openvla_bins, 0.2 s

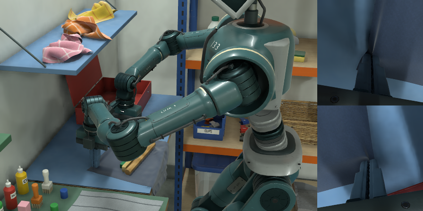R -123 107 1620, -3 90 43, -92 -19 34, 2. L -208 188 1443, -4 90 44, 92 20 -34, 1. Base. Camera 799, 0 -91 -42

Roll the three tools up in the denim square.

117 127 127 129 120 131 10 122 128 125 130 121 130 0 128 128 128
